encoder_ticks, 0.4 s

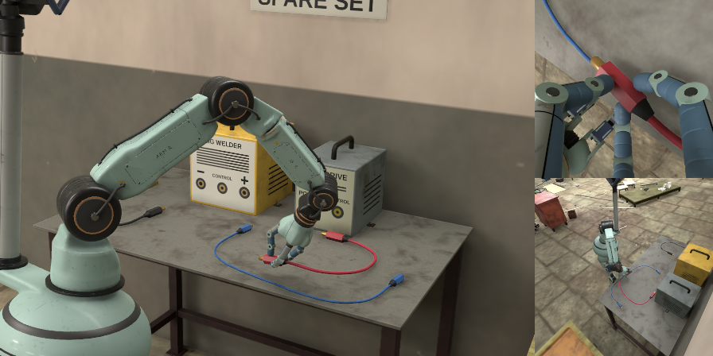R joints 29 45 89 34 62 39, 467 -145 60, -1 52 -85, -3 -85 -52, 25, tips 0 -20 146, 18 9 146, -19 10 146. Torso joints 285. Camera -904 -1107 840, 77 56 -32, 59 -80 2
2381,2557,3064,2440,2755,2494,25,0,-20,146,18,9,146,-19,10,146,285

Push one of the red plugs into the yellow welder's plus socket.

2312,2453,3204,2459,2615,2694,9,0,-12,142,2,3,138,-3,3,139,285
